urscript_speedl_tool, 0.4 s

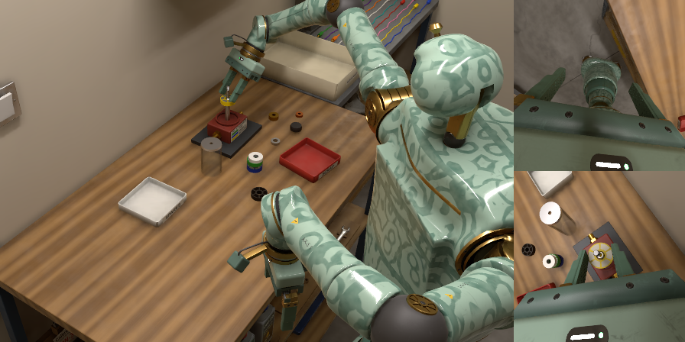R -38 968 1484, -46 81 -36, -60 1 80, 40. L 78 882 696, 0 100 0, -22 0 98, 110. Base. Camera 1118, 3 64 76, 100 -4 0

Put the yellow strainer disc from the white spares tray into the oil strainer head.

speedl(in_tool([-0.081, 0.001, 0.109, 0.00, 0.00, 0.00]), a=5) # right
rq_move(187) # right
speedl(in_tool([0.000, 0.000, 0.000, 0.00, 0.00, 0.00]), a=5) # left
rq_move(0) # left
set_base([0.000, 0.000, 0.000])
